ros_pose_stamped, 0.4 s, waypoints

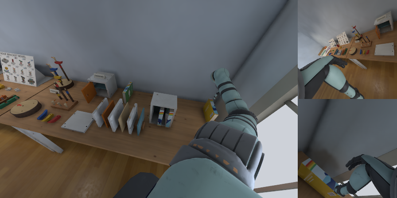R 76 -800 979, 0 1 -100, -86 -50 -1, 57, tips 13 5 104, 18 74 105, 4 74 105. L 479 280 1244, 0 0 -100, -100 0 0, 81, tips 13 10 103, 18 -89 104, 3 -90 105. Base. Head -45 40. Camera 84 -64 1432, 50 -54 -68, -71 -71 5
right_pose: {position: {x: 0.0761, y: -0.8003, z: 0.9789}, orientation: {x: -0.867, y: 0.499, z: 0.001, w: 0.004}}
right_gripper: {position: 0.0568}
right_thumb: {thumb_x: 0.0126, thumb_y: 0.0047, thumb_z: 0.1042}
right_index: {index_x: 0.0180, index_y: 0.0744, index_z: 0.1049}
right_middle: {middle_x: 0.0036, middle_y: 0.0738, middle_z: 0.1050}
left_pose: {position: {x: 0.4795, y: 0.2803, z: 1.2441}, orientation: {x: -0.707, y: 0.707, z: -0.001, w: 0.001}}
left_gripper: {position: 0.0806}
left_thumb: {thumb_x: 0.0127, thumb_y: 0.0103, thumb_z: 0.1033}
left_index: {index_x: 0.0178, index_y: -0.0890, index_z: 0.1043}
left_middle: {middle_x: 0.0035, middle_y: -0.0895, middle_z: 0.1053}
base: {forward: 0.0000, left: 0.0000, turn_left: 0.000}
head: {pan: -0.785, tilt: 0.692}

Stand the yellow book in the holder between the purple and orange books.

right_pose: {position: {x: 0.0775, y: -0.7993, z: 0.9800}, orientation: {x: -0.867, y: 0.499, z: 0.001, w: 0.003}}
right_thumb: {thumb_x: 0.0127, thumb_y: 0.0054, thumb_z: 0.1042}
right_index: {index_x: 0.0173, index_y: 0.0740, index_z: 0.1047}
right_middle: {middle_x: 0.0036, middle_y: 0.0733, middle_z: 0.1050}
left_pose: {position: {x: 0.4814, y: 0.2819, z: 1.2431}, orientation: {x: -0.707, y: 0.707, z: 0.000, w: 0.000}}
base: {forward: -0.0293, left: -0.0235, turn_left: 0.065}
